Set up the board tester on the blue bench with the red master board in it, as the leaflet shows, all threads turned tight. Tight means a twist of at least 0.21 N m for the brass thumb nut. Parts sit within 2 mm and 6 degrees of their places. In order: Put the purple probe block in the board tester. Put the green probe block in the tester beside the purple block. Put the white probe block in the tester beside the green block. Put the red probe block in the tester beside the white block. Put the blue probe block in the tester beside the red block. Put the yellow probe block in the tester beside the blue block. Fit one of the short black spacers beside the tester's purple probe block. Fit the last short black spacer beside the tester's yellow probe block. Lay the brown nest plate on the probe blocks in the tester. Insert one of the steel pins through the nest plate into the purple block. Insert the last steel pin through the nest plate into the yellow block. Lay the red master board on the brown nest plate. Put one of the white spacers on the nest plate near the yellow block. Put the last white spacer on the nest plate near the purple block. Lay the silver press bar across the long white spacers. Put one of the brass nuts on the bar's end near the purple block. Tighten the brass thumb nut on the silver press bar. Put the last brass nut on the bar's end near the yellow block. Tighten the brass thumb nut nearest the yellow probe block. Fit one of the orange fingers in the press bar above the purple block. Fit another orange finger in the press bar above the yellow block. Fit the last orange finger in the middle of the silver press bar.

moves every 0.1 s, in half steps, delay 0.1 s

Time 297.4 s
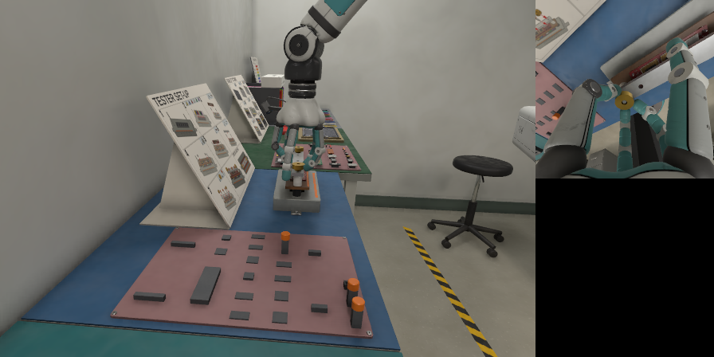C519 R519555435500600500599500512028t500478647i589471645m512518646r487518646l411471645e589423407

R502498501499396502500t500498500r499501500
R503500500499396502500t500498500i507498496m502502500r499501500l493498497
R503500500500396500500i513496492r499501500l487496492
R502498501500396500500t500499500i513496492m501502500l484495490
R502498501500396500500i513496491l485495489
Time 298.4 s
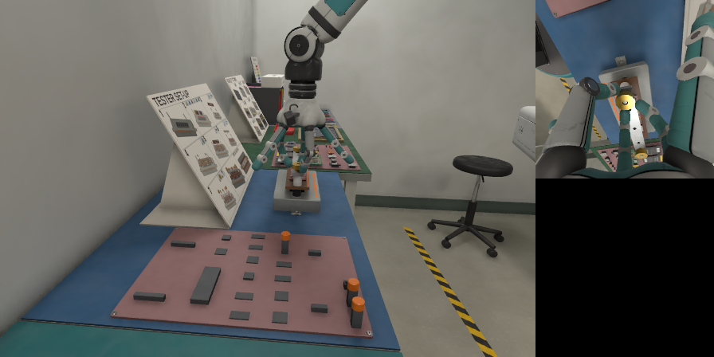C519 R519555435500600500452500588034t500475646i611464631m515520646r486520646l391465633e589423407

R502498501498396499500i502499498l498499498
R503500500500396500500
R503500500500396500500i502500498l496499496
R503498500500396500500
R502498501500396500500i501500499l497499498
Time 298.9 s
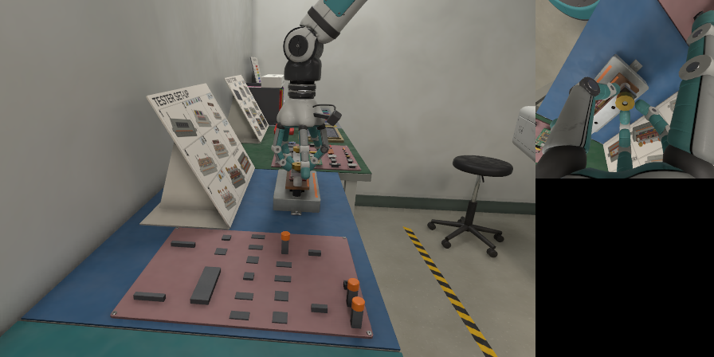C519 R519555435500600500402500519034t500475646i612464630m515520646r486520646l392465633e588423407

R503498500500396500500
R503498500500396500500l496499496
R502498501500396500500l497499497
R502498501500396500500
R503498503500396500500
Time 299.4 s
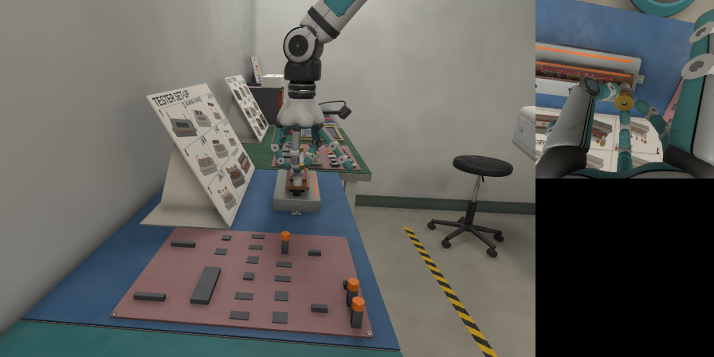C519 R519555435500600500437501422034t500475646i613464629m515520646r486520646l388464630e588423407

R504498501499396502500
R503498500499396502500
R503498500500396500500
R502498501500396500500
R502498501500396500500
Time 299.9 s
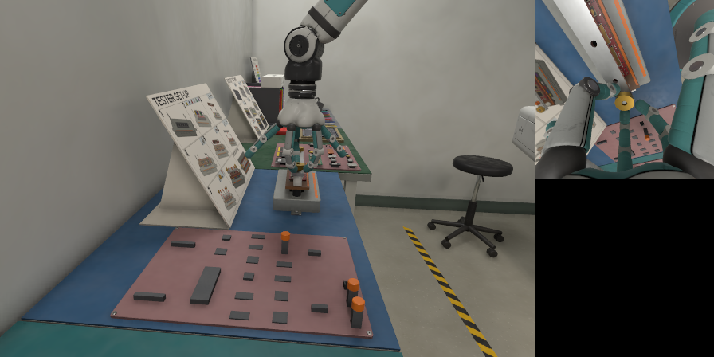C519 R519555435500600500520500402034t500475646i613464629m515520646r486520646l387463629e589423407

R502498501500396500500
R503498500500422500500
R503498500500464500500
hold
hold
